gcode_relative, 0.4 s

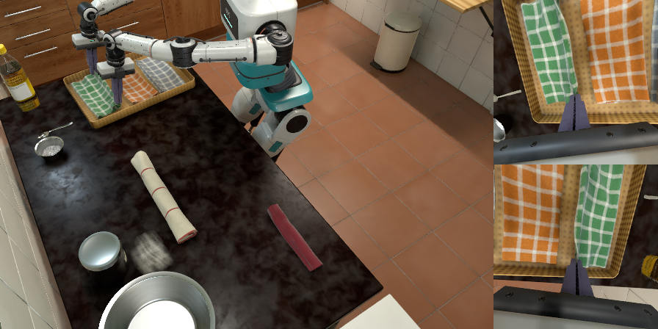R 676 -264 804, 19 5 -98, 94 27 20, 3. L 605 -43 805, 19 6 -98, -94 -26 -20, 2. Base. Camera 541 1310 1897, -22 -61 -77, -94 33 0

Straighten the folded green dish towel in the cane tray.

T1 G91 G1 X14.9 Y5.7 Z26.3 A2.7 B-9.8 C-0.7 S0.0
T2 G91 G1 X15.3 Y4.8 Z28.6 A2.7 B-10.0 C-0.2 S0.0
